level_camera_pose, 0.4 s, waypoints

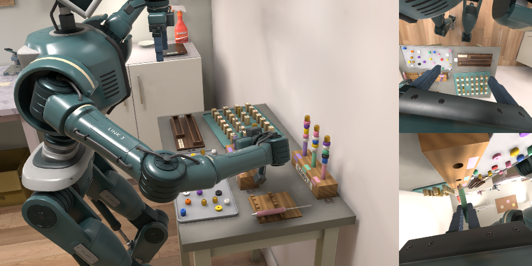R 88 568 1015, -32 34 88, -94 0 -34, 11. L -133 353 1209, 0 100 0, 3 0 100, 110. Base. Camera 1478, -3 47 88, 100 6 0
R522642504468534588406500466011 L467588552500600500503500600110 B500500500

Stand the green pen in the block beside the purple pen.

R522644504468534588406499466006
